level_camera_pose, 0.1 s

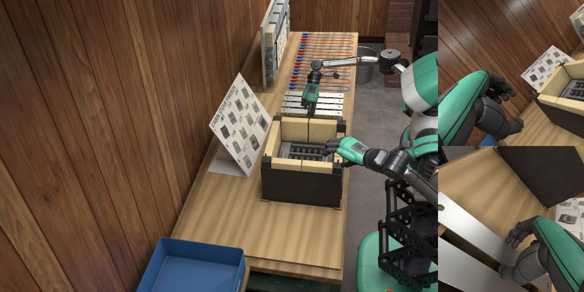R 309 1316 1817, -13 99 4, -25 1 -97, 38, tips 14 19 124, 23 72 125, 6 71 125, -10 40 66, -21 40 59. L 268 952 1062, -37 82 44, 53 57 -62, 42, tips 15 -18 125, 22 -75 126, 4 -75 125, -13 -76 122, -28 -77 109. Base. Camera 1360, -7 63 77, 99 11 0
R577829704487599504475501403038t500500500i500500500m500500500r500500500l500500500 L567738515463582544553557438042t500500500i500500500m500500500r500500500l500500500 B500500500

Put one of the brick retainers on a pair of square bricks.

R577829704487599504475501403034t500499500i500496500m500495500l499500499
